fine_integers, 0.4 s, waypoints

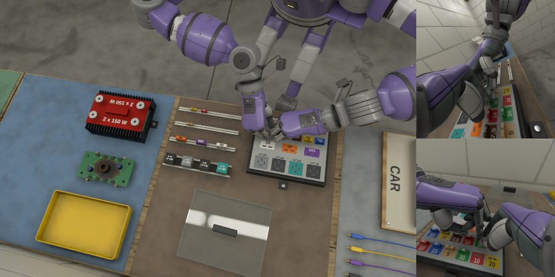R 470 166 52, -12 48 -87, 97 25 0, 0, tips 15 37 124, 17 53 126, 7 45 63, -10 43 55. L 463 180 62, 15 -32 -94, -61 72 -34, 0, tips 21 -44 81, 17 -48 124, 6 -43 74, -10 -40 66. Base. Camera 800 255 827, -27 -28 -92, -54 84 -9
46984,16590,5167,-16575,-21387,-4390,0,1514,3744,12388,1687,5253,12566,655,4477,6309,-984,4343,5548,46285,18033,6162,-10285,28802,-5575,0,2124,-4398,8052,1735,-4754,12442,603,-4347,7442,-983,-4022,6627,0,0,0

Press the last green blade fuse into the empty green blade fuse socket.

47046,16590,4744,-16574,-21387,-4395,0,1677,4812,12015,1818,4216,12223,657,4482,6304,-983,4352,5551,46134,17935,4321,-10293,28840,-5534,0,2121,-4408,8058,1731,-4861,12473,573,-4342,7385,-982,-4022,6618,-18,-4,-2
